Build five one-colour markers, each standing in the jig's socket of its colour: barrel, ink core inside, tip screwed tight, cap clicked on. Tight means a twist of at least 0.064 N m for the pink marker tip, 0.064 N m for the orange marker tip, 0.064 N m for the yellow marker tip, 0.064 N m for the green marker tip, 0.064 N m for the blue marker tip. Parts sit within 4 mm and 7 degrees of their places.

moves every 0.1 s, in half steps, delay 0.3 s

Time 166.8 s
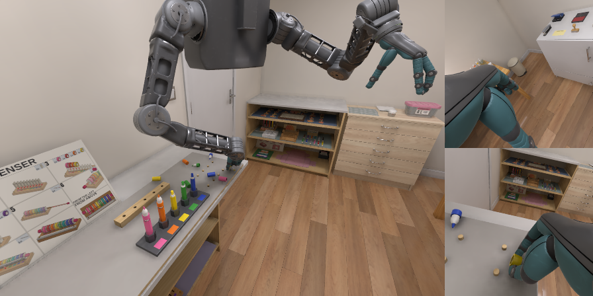C526 R507631475468592521555500583007t515531624i515561625m507544569r490540561e442547404 L618522395500600500443500583096t515512623i521394624m504394625r487393622e633514492

R481452422477496463500
R477462410474496458500m500500497r500501498
R473470408473496456500
R468474410471496455500m500501498r500501499
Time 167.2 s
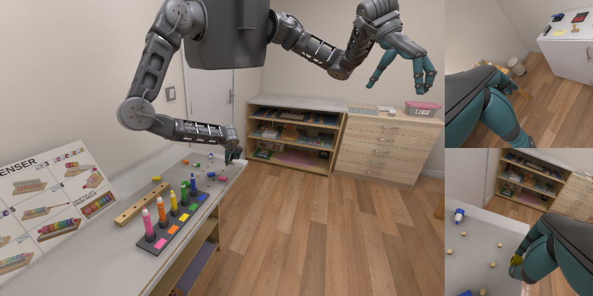C526 R505620463485598510554500584007t515531624i515561626m507544566r490541558e430538397 L618522395499600500443500583096t515512623i521394624m504394625r487393622e633514493

R464476411471496455500
R461476411473496454500
R458478411473496454500m500500499r499501499
R456478411473496454500
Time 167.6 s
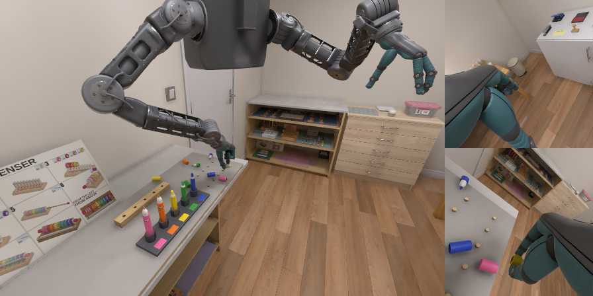C526 R500614444517598490552500586007t515531624i515561626m507545564r490542556e413521392 L618522395499600500444500583096t515512623i521394624m504394625r487393622e633514493

R456478411473496454500
R454480410474496455500
R450480411474496455500
R441480414477496455500
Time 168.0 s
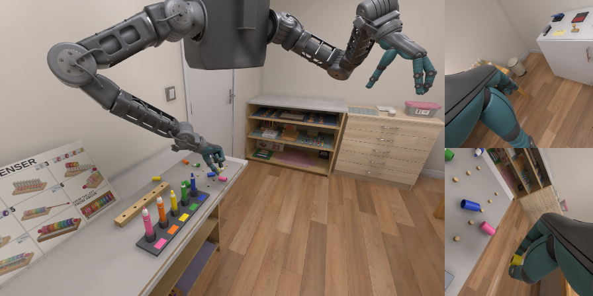C526 R492608425547584474549500587007t515531624i515561626m507545563r489543556e402502390 L618522395499600500443500583096t515512623i521394624m504394625r487393622e633514493

R434478418479496456500
R427478420479496459500
R420480427480498461500
R413488440483498466500
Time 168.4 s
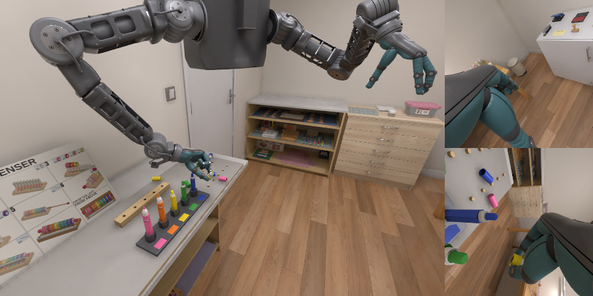C526 R481603407571560463546500589007t515531624i515561626m507545563r489543556e399492390 L618522395499600500443500583096t515512623i521394624m504394625r487393622e633514493

R413498457487498473500
R423508478490500482500
R435516495494500489500
R452518506497500494500
